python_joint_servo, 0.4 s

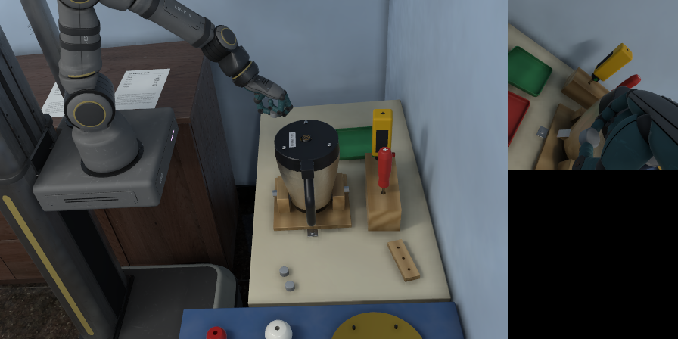R joints -16 6 4 131 -61 26 92, 445 81 194, 0 0 -100, 95 -33 0, 7, tips 14 24 91, 15 52 92, 5 37 53. Torso joints 527. Base. Camera 550 -928 952, -13 73 -67, 99 6 -13
arm.servo_j([-0.282, 0.108, 0.068, 2.278, -1.070, 0.451, 1.598])
arm.gripper.move(0.007)
arm.move_thumb(0.014, 0.024, 0.091)
arm.move_index(0.015, 0.052, 0.092)
arm.move_middle(0.005, 0.037, 0.053)
torso.move(0.527)
base.move(0.000, 0.000, 0.000)

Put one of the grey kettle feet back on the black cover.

arm.servo_j([0.008, 0.123, 0.126, 2.112, -0.354, 0.283, 0.444])
arm.gripper.move(0.000)
arm.move_thumb(0.015, 0.032, 0.087)
arm.move_index(0.016, 0.044, 0.088)
